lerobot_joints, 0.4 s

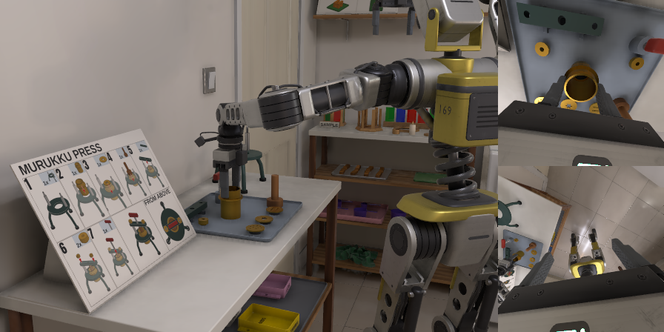R joints 152 5 -125 63 -26 103 -135, 401 -44 504, 0 0 -100, 0 -100 0, 110. L joints 104 116 -115 110 -100 81 -136, 225 536 79, 1 0 -100, 74 -67 1, 56. Torso joints 468. Base. Camera -1138 888 486, 93 -28 -23, -29 -96 0
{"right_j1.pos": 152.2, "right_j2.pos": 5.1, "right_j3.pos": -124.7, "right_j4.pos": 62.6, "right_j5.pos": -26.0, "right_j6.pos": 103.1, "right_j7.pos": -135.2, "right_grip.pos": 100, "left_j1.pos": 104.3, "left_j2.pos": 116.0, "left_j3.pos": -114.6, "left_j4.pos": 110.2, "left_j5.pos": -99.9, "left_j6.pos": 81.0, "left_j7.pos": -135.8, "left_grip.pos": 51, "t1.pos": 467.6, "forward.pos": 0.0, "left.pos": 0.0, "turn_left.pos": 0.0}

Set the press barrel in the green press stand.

{"right_j1.pos": 152.2, "right_j2.pos": 5.1, "right_j3.pos": -124.7, "right_j4.pos": 62.6, "right_j5.pos": -26.1, "right_j6.pos": 103.1, "right_j7.pos": -135.3, "right_grip.pos": 100, "left_j1.pos": 105.7, "left_j2.pos": 113.3, "left_j3.pos": -109.1, "left_j4.pos": 111.0, "left_j5.pos": -97.3, "left_j6.pos": 87.7, "left_j7.pos": -131.1, "left_grip.pos": 41, "t1.pos": 467.7, "forward.pos": 0.0, "left.pos": -0.1, "turn_left.pos": 0.0}
